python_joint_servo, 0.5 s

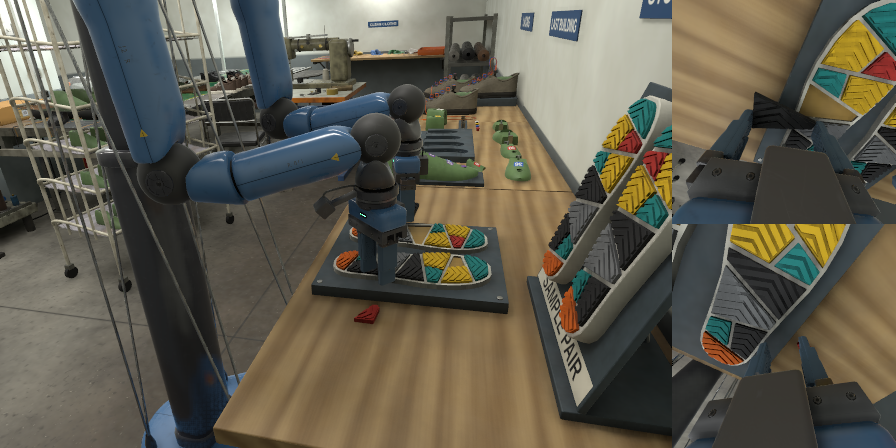R joints -12 -3 107 1 -104 -33, 407 -141 51, 0 1 -100, 72 -69 -1, 42. L joints -15 0 105 0 -105 28, 421 126 56, 0 1 -100, 22 -98 -1, 85. Torso joints 791. Base. Camera 524 -781 432, -25 88 -41, 97 26 -5
right.servo_j([-0.218, -0.052, 1.868, 0.010, -1.814, -0.582])
right.gripper.move(0.042)
left.servo_j([-0.261, 0.002, 1.826, -0.006, -1.835, 0.482])
left.gripper.move(0.085)
torso.move(0.791)
base.move(0.000, 0.000, 0.000)

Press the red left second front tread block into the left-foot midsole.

right.servo_j([-0.054, -0.087, 1.823, 0.000, -1.737, -0.998])
left.servo_j([-0.387, 0.120, 1.667, 0.001, -1.783, 0.521])
left.gripper.move(0.077)
